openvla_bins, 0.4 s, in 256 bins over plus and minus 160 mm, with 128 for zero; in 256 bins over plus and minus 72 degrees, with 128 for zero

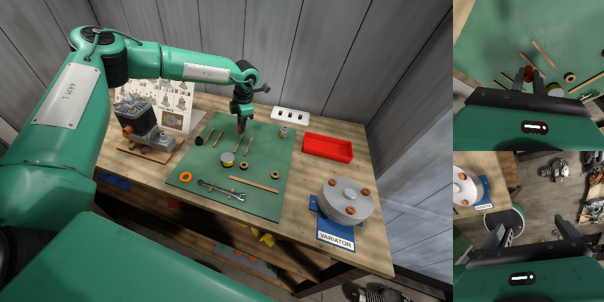R 520 143 268, 0 69 73, 93 27 -26, 110. L 57 -95 721, 0 68 73, 25 71 -66, 18. Base. Head 22 46. Camera 548, 0 -69 -73

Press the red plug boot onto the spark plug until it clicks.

128 128 128 128 128 128 255 68 97 92 128 129 129 0 128 128 128 128 128
